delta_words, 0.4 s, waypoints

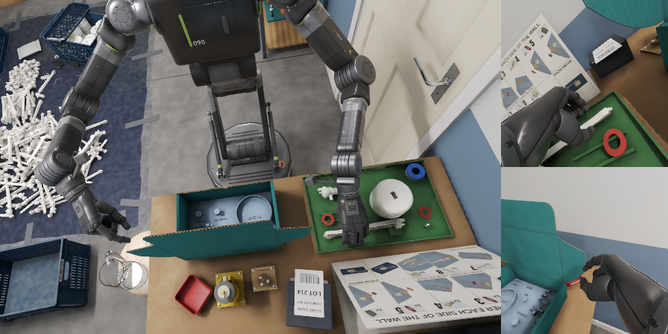R -411 711 179, 61 79 -9, 13 -21 -97, 0, tips 19 56 118, 21 91 125, 5 36 73, -9 33 67, -20 34 62. L 180 892 181, 3 97 -26, -10 26 96, 31, tips 15 -24 124, 21 -71 125, 4 -69 125, -12 -71 122, -27 -72 110. Base. Camera 1776, -10 90 42, 99 11 0

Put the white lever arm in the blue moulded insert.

R right 0t499499500i500501500m500499499r500499501l501500500 L down 2 away 3 tipnear 2 ccw 2 close 1t500499500i500501500m500500500r500500500l500500500 B500500500
